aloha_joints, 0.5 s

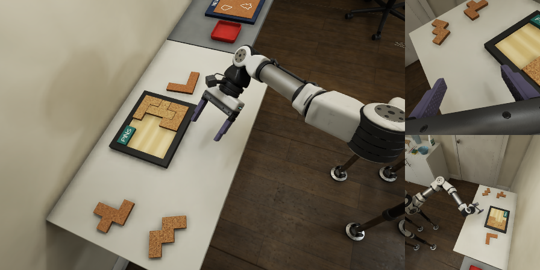R joints -38 108 101 101 -57 -90 72, 869 21 927, 56 53 -63, 69 -73 0, 89. Torso joints 559. Base. Camera 820 435 1589, 8 -50 -86, -100 0 -9
[-0.668, 1.885, 1.762, 1.759, -0.994, -1.578, 1.252, 0.81, 0.559, 0.000, 0.000, 0.000]

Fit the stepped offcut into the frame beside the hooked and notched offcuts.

[-0.694, 1.909, 1.786, 1.769, -1.139, -1.792, 0.999, 0.81, 0.559, 0.000, 0.000, 0.000]
